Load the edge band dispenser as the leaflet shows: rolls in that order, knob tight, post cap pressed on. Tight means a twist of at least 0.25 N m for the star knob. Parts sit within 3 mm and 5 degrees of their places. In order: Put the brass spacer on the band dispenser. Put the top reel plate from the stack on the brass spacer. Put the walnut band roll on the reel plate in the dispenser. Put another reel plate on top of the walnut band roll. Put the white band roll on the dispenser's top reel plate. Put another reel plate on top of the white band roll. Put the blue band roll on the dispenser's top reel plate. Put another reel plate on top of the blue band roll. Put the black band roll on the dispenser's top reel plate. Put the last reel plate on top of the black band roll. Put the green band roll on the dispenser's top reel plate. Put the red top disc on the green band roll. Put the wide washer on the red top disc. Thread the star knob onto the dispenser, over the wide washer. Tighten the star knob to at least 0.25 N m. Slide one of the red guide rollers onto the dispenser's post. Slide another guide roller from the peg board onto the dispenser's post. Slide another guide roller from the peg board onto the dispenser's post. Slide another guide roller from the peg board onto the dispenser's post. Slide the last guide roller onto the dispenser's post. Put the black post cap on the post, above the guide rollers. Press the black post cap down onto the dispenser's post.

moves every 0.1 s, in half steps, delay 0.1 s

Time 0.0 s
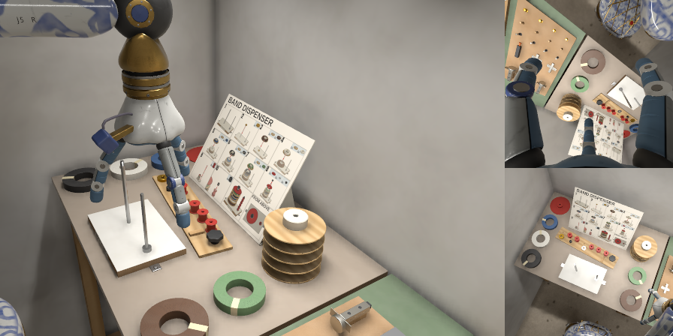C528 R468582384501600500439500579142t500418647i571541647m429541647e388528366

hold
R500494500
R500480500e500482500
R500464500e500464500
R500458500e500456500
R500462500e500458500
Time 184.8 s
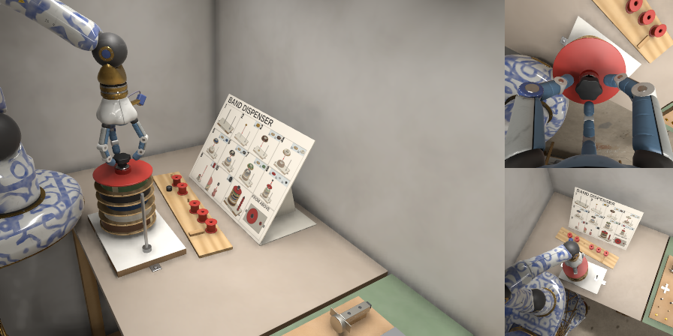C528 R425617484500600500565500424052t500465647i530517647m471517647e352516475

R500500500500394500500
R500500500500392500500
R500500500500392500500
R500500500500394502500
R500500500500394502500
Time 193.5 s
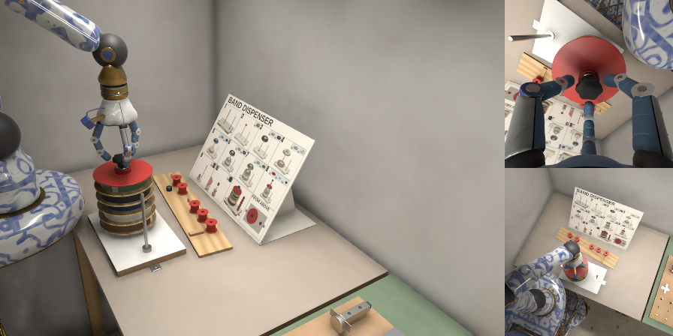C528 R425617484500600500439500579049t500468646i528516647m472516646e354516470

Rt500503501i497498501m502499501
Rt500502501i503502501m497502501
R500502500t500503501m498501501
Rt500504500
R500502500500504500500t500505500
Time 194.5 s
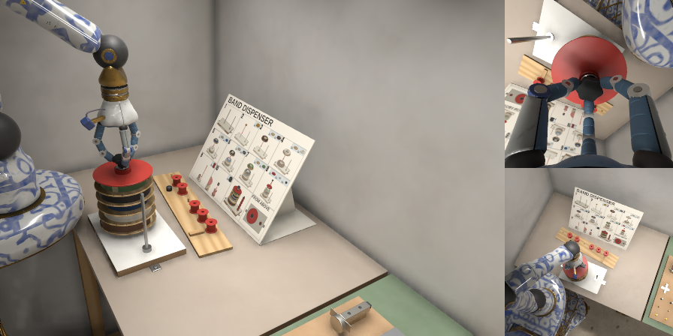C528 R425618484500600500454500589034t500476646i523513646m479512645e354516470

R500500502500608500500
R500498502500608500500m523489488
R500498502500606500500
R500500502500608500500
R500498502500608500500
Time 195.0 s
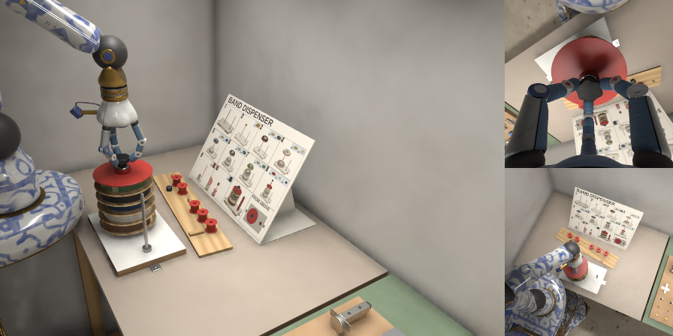C528 R425618484500600500549500587033t500477646i522513645m479512645e354516471

R501498502500608500500
R501500502500606500500
R501498502500608500500t500520491i479485488m522488488
R501498502500608500500
R501500502500606500500e497502514
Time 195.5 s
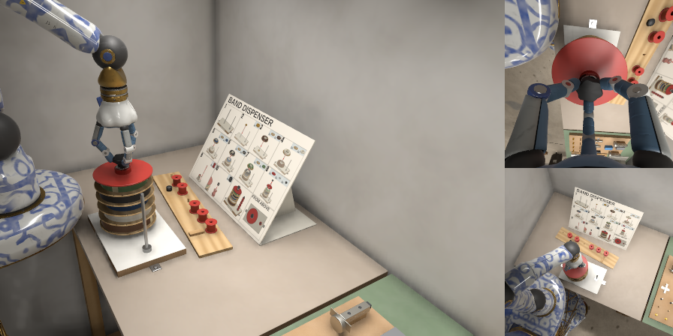C528 R424618484500600500600500505033t500477646i521513645m479512645e354516472

R501500502498606500500
R501498502498608500500
R502498500500608498500
R502500500500608498500
R502500500500608500500
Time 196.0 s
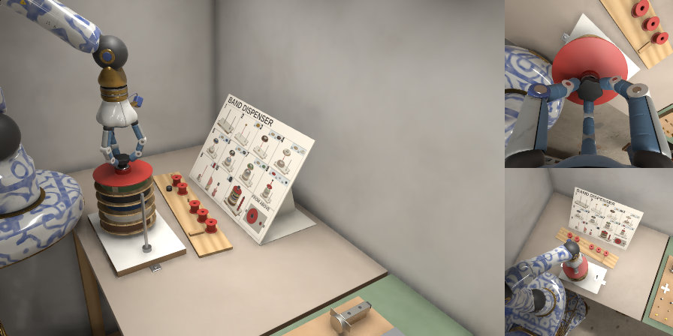C528 R424618484500600500558500418033t500477646i522513645m479512645e353516475

R502500500498608500500
R502500500498608500500
R502500500500608500500
R502500499500608500500m521486488
R502500499498608500500
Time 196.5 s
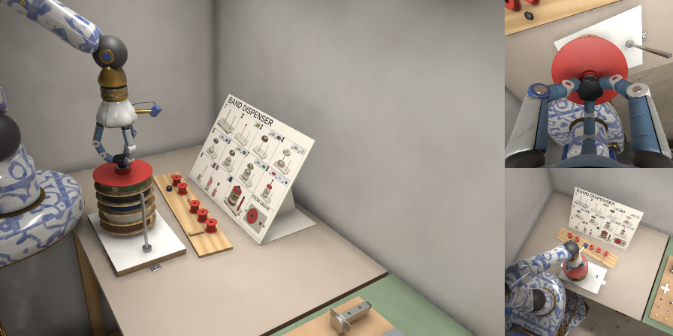C528 R424618484500600500462500407033t500477646i523512645m480513645e353517477

R502500499498604500500
R502500499500586500500t500519491i476487487m520484488e498500516
R501500496500564500500
R501500496500534500500i474488487m518482488
R501500496500512500500
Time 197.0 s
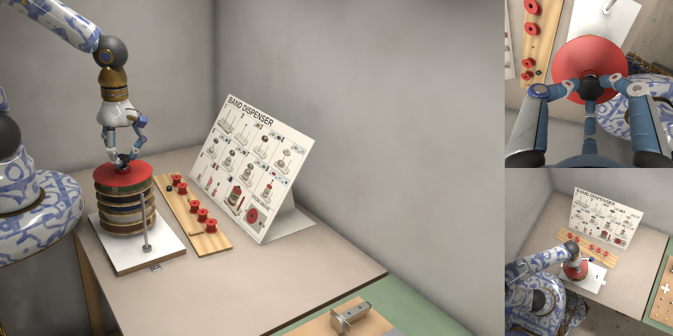C528 R424618484500600500406500466033t500477646i525510645m481514645e353517480

Ri474489487m517481488
hold
Rt500515494i479492491m513485492
R501498496t500505498i493497498m505495498
R501496496t500499500i501500500m500501500
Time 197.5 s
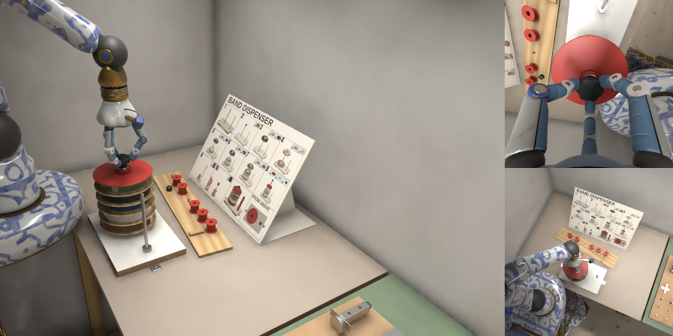C528 R424618484500600500405500470033t500476646i525510645m481514645e352517480

R501496496t500499500m499501500
R501496496500498500500t500499500i501501500
R500496498500478500500t500499500i502501500m499500500
R500498500500454500500t500494499i505504500m495502499
R500498500500428500500t500492500i504504501m492502500
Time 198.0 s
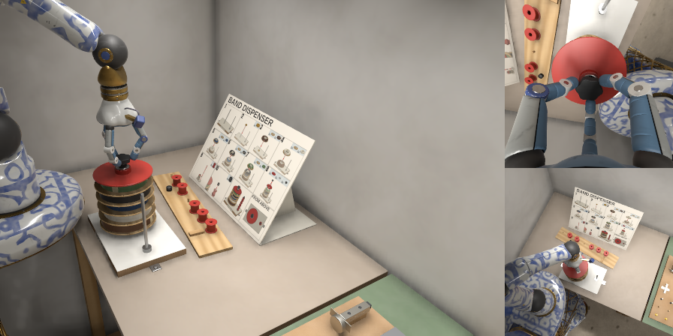C528 R425617484500600500407500464039t500473646i526511646m478516646e352517480

R500500498500406500500i502504500
R500500500500398500500i501503501
R500500500500396500500t500499500i500502500m498500501
R500500500500396500500
R500500500502396500500i500501500
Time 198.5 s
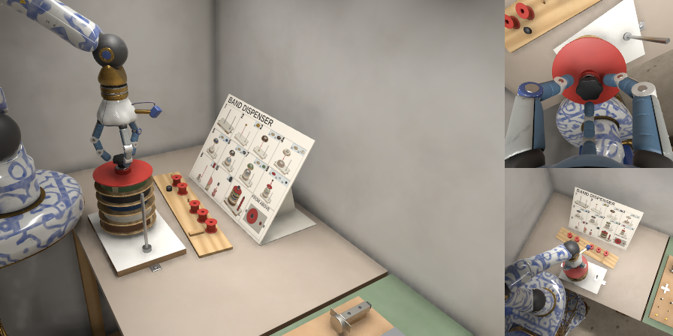C528 R425617484500600500464500407053t500465646i530516647m471518646e352517477

R500498500502396500500
R500498500500394500500
R500500500500394500500
R500500500500396500500
R500500498500396500500
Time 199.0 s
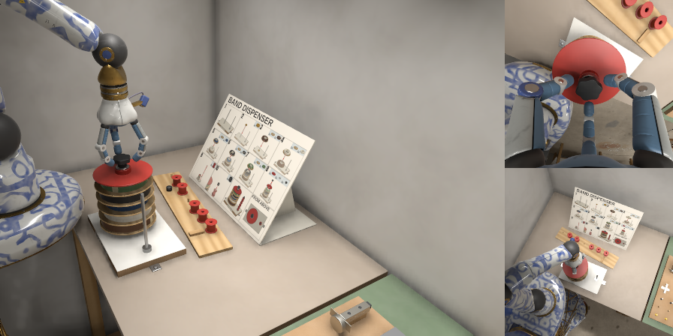C528 R425617484500600500558500418053t500466646i530517646m470517647e353516474

R500500500500396500500e502500500
R500500500500396502500
R500500500500398502500t500502500i498499500m502498500
R500500500500416500500i497498499m503498499
R500500500500440500500t500508498i489494497m511494497
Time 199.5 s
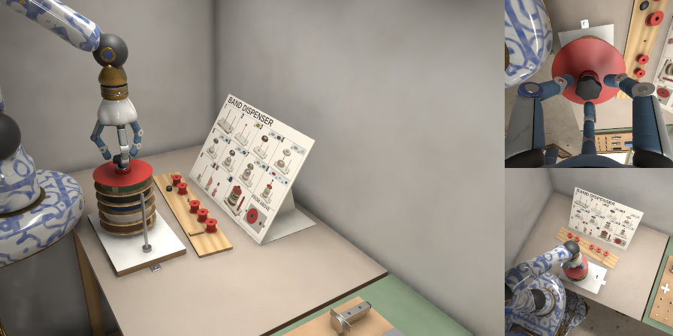C528 R425617484500600500600500502052t500466646i529517646m470517647e353516473

R500500500500468500500t500503500i497498500m504498500
R500502500t500504501i497499501m503499501
Rt500499501i501501501m499501501
R500502500t500508497i489494496m511494496
R500502500t500516494i479488490m521488490
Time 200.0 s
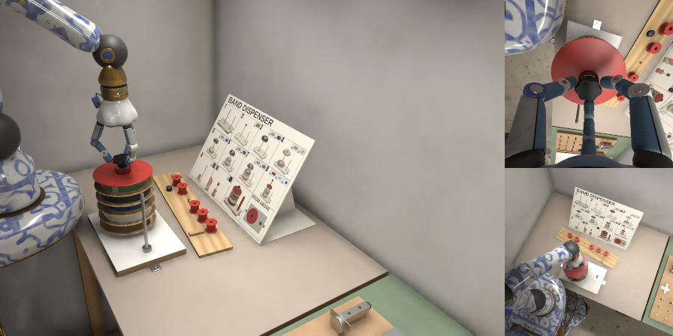C528 R425618484500600500596500530041t500471647i524514646m476514647e353516472

R500502500500504500500t500521491i474485486m526485486
R500502500500522500500t500519492m523485487
R500500500500548500500i475488487
R500500500500576500500
R500500500500598500500i473492487m519480487
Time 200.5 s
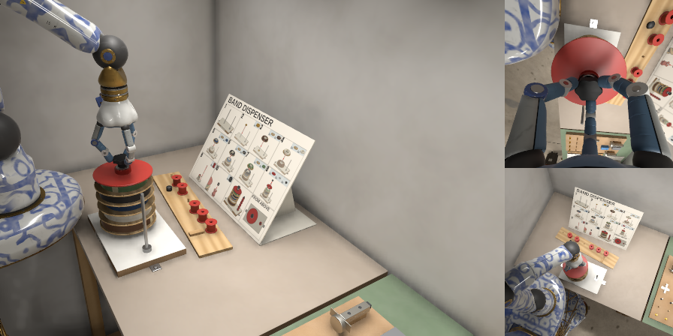C528 R425618484500600500599500513035t500473646i524509645m481516645e354516472

R499500498500610500500i473497488m518476487
R499500498500612500500i472501488m514472487
R496500499500612500500i475500489m509468487
R496500499498608500500i475501489m509466487
R496500499498590500500t500518492i476501490m508465487
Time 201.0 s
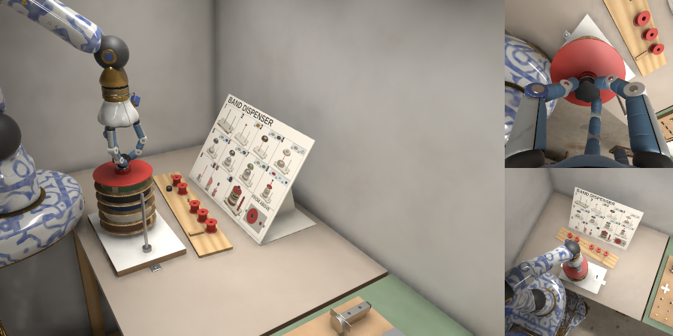C528 R425618484500600500568500426032t500475645i520506644m488523644e354516473

R496500501500566500500i476503490m508463486e495502511
R498502501500538500500t500517493i478493489m519484488
hold
hold
hold
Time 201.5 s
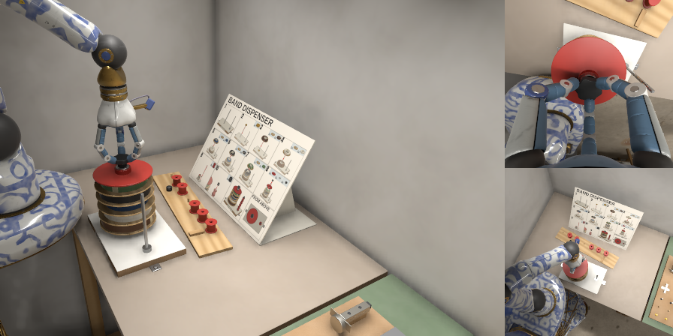C528 R424618484501600500525500403030t500475645i520508644m483512644e352516475

R502502500501512502500
R501502502500524502500
R501502502500538500500t500517492m518485488
R504502501500548500500
R504502501500552500500i473495488m515481489
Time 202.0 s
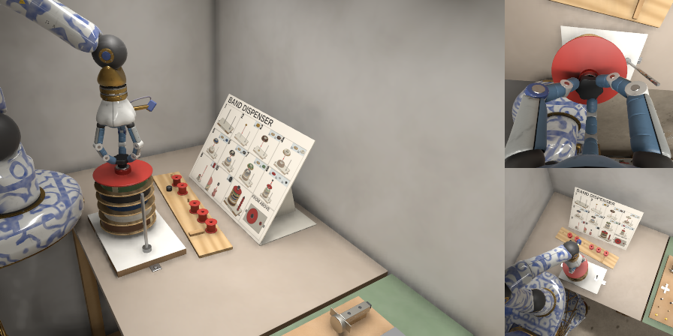C528 R424618484500600500509500400032t500475645i524505644m485516644e353516476

R506502501500554500500i471497487m513478489
R500502500500554500500i473500488m513474488
R496502501500552500500i475504490m513471487
R495500503500544500500i475507490m512469487
R495500503500532500500i474510491m509466488
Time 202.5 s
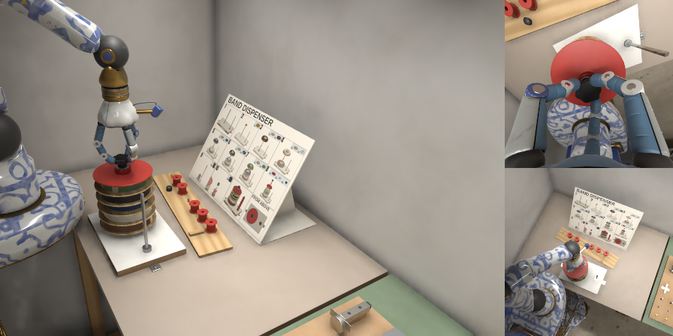C528 R425618484500600500463500407031t500477644i521498642m487523644e353517476

R495500503500518500500i474513491m508463487
Ri474515492m507462487
Rt501515493i474516492
R493500502500504500500
Rt501511495i480513494m511473489
R493498502t500504499i493504499m504494498
R493494502t500499500i501500500m499500500
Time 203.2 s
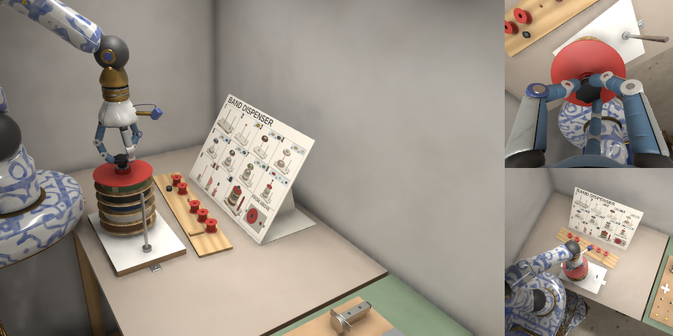C528 R425618484500600500451500413031t500477644i521497642m488524643e353517476

R495492503i501501500m498500500
R496490501t500498500i500502500m497499501
R498490500t500498500i500503500m496499501
R498492500t500493500i505507501m492501501
R500496500t500491501i509516503m487498502
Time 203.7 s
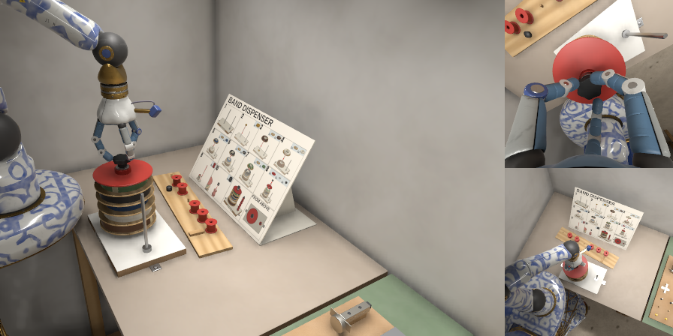C528 R425616484500600500450500414037t500474645i524498643m486525644e352517477

Rt500492502i511518503m488497502
Ri505514503m490495502
Rt500497501i501508501m493495501
R500498500i498503501
R500484500i498501500
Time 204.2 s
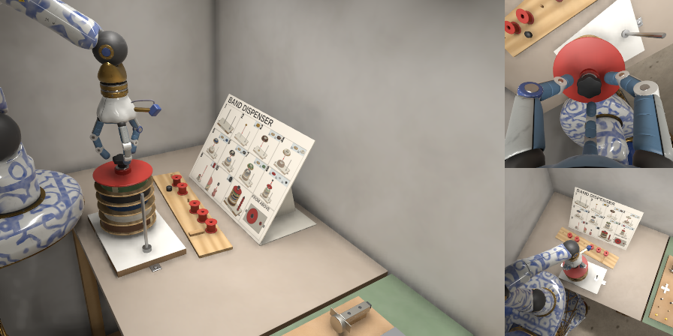C528 R425616484500600500450500414055t500465646i533516646m472520646e352517477

R502468500t500503500i498500500m501498500
R513452505500492500500t500505500i495498500m503497500
R532450512500480500500
R560480524500464500500t500501500i499500500m500499500
R580514533500452502500t500505499i493497498m507496498
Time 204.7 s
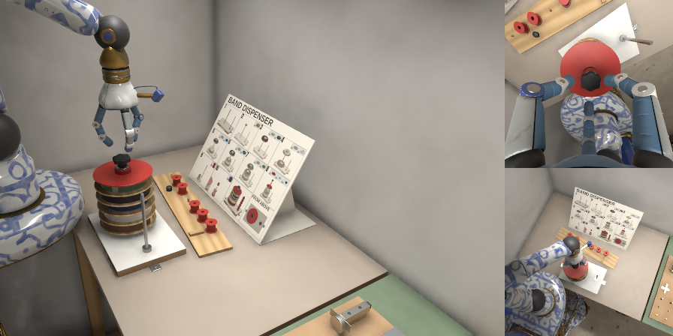C528 R429606486501600500459500409048t500469646i528516646m472516646e355516475

R588536535500450502500t500501500i499499500m501499500
R584548534502454500500t500504499i494497499m505497499
R576558534502458499500t500498501i501501501m499501501
R571566531501460496500i501501501m499501501e607532468
R561576526501464496500t500498501
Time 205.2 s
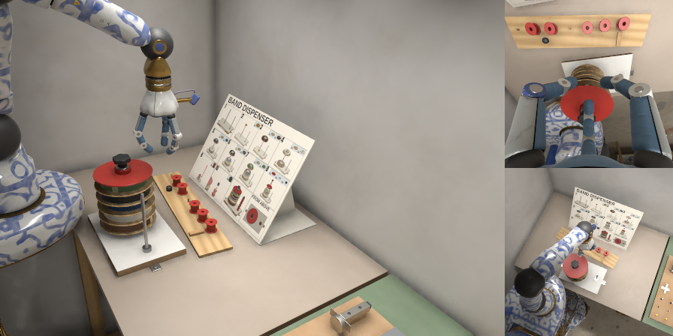C528 R449616494499600500496500400040t500471646i524514646m476514646e381519466

R554582522500470498500
R546588520500474498500
R541594519500476498500
R535590515501478496500
R531582514501482496500e560548501
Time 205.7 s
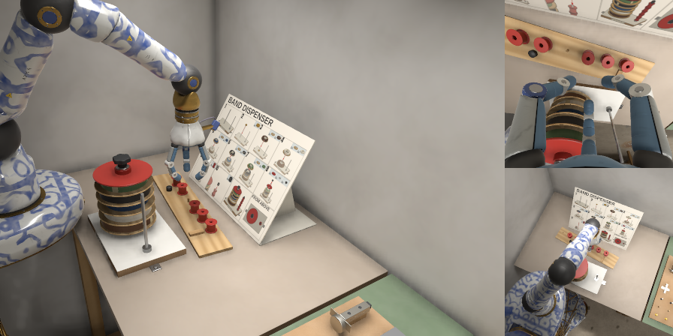C528 R463638500499600499524500403045t500469647i526515647m474515647e407531463

R522562510500486498500
R515542508502490499500
R507520504
R502508500
hold
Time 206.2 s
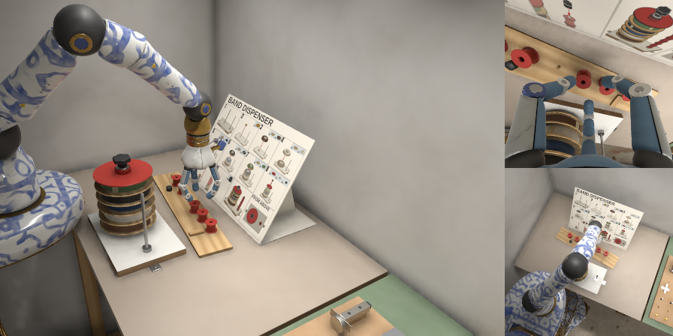C528 R469653503499600500535501406045t500469647i526515647m474515647e417540463

hold
R498510501
R495524503
R496536501498500500500
R498540501t500503500i497498500m502499500
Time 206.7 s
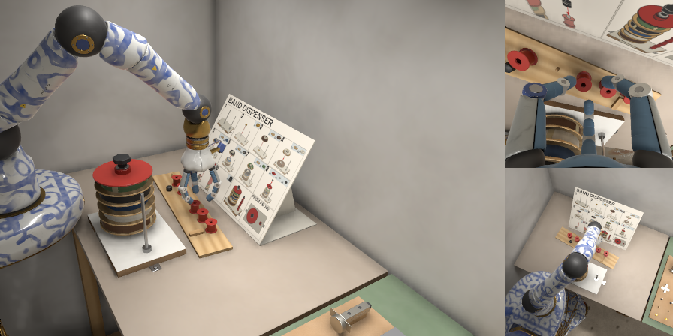C528 R468657503500600500534500406045t500469647i526515647m474515647e419542465

R498532500t500509500i492495500m507496500
R500522500t500513500i489493500m510494500
Rt500512500i490494500m511494500
R500502500t500504498i495497498m505497498
R500500500t500505497i494496496m507496496
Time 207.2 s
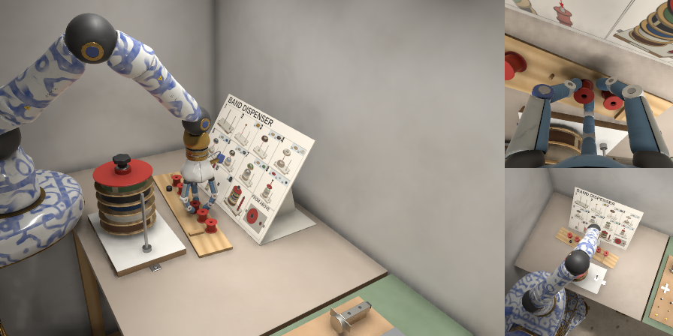C528 R468663503500600500534500406025t500480647i517510647m481511647e421545466

hold
Rt500507498i495497498m507494497
hold
hold
hold
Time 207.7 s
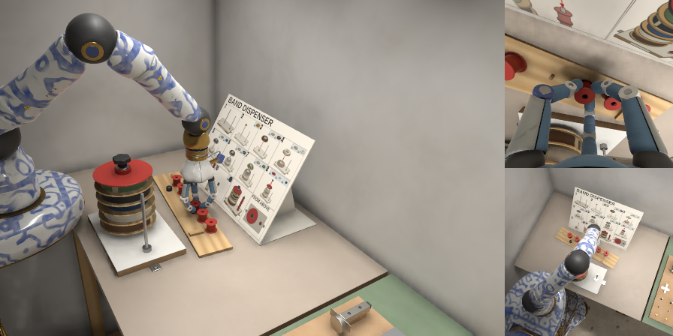C528 R468663504500600500535500406018t500481646i511506644m483511646e421545466

hold
R500484500
R500468498m506493497
R496450493
R490440483e467468477
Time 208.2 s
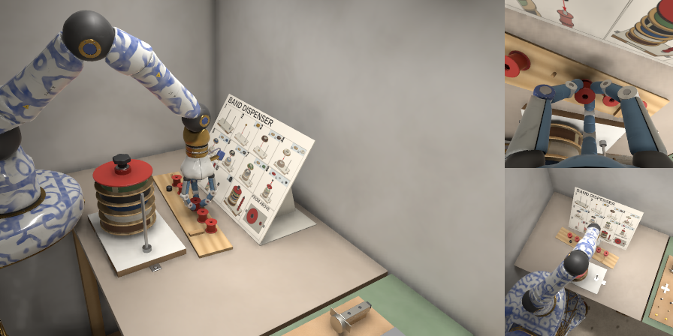C528 R468660503500600500535500406018t500481646i510506644m483511647e420543465

R479434462
R470432441501502502500
R464432433
R465432429500502502500i499500500m506491497
R465432429
